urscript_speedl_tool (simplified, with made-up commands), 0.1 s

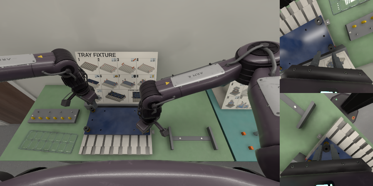R 39 582 197, 0 100 0, -71 0 -70, 26. L -257 537 311, 0 100 -1, -87 1 50, 38. Base. Head 0 54. Camera 673, 0 81 58, 100 0 0

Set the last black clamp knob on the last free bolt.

right: speedl(in_tool([0.000, 0.000, 0.033, 0.00, 0.00, 0.00]), a=5)
right: rq_move(252)
left: speedl(in_tool([0.000, 0.000, 0.000, 0.00, 0.00, 0.00]), a=5)
left: rq_move(168)
set_base([0.000, 0.000, 0.00])
set_head([0.00, 0.00])
